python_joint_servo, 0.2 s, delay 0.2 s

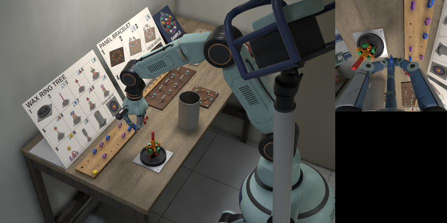R joints -3 20 97 -3 53 48, 487 13 132, 1 -4 -100, 73 -69 3, 2, tips 0 -9 147, 8 4 147, -9 5 147. Torso joints 228. Base. Camera -63 1022 1186, 29 -70 -65, -92 -39 1
arm.servo_j([-0.044, 0.350, 1.686, -0.055, 0.929, 0.832])
arm.gripper.move(0.002)
arm.move_thumb(0.000, -0.009, 0.147)
arm.move_index(0.008, 0.004, 0.147)
arm.move_middle(-0.009, 0.005, 0.147)
torso.move(0.228)
base.move(0.000, 0.000, 0.000)

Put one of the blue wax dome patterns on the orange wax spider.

arm.servo_j([0.010, 0.143, 1.967, -0.042, 0.868, 0.901])
arm.gripper.move(0.000)
arm.move_thumb(0.000, -0.008, 0.146)
arm.move_index(0.006, 0.003, 0.146)
arm.move_middle(-0.007, 0.005, 0.146)
